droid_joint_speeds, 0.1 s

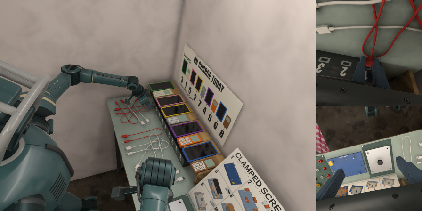R joints 125 53 -99 117 -63 97 -116, 362 -206 268, 0 0 -100, 0 100 0, 110. L joints 72 66 -83 81 74 -53 20, 576 453 34, 48 2 -88, -1 100 2, 15. Torso joints 378. Base. Camera 257 -405 866, 30 68 -67, 94 -33 9

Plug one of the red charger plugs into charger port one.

[-0.01, -0.01, -0.01, -0.02, 0.00, 0.00, -0.01, 0.00, 0.00, -0.11, 0.01, -0.14, 0.02, -0.01, -0.05, 0.94, 0.000, 0.000, 0.000, 0.00]
